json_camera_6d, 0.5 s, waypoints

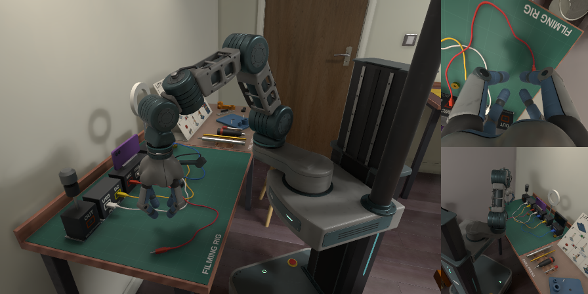R -151 157 706, -6 89 45, -60 33 -73, 36, tips 0 -27 157, 27 0 157, 0 28 157, -27 0 157. Base. Camera 1361, 0 -89 -46
{"arm": {"position": [-0.151, 0.157, 0.706], "rotation": [0.799, 0.316, -0.512, -0.598, 0.331, -0.730], "gripper": 0.036, "thumb": [0.000, -0.027, 0.157], "index": [0.027, 0.000, 0.157], "middle": [0.000, 0.028, 0.157], "ring": [-0.027, 0.000, 0.157]}, "base": [0.000, 0.000, 0.000]}

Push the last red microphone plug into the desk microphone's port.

{"arm": {"position": [-0.127, 0.223, 0.682], "rotation": [0.881, 0.225, -0.417, -0.474, 0.394, -0.787], "gripper": 0.035, "thumb": [0.000, -0.028, 0.158], "index": [0.027, 0.000, 0.157], "middle": [0.000, 0.027, 0.157], "ring": [-0.027, 0.000, 0.158]}, "base": [0.000, 0.000, 0.000]}
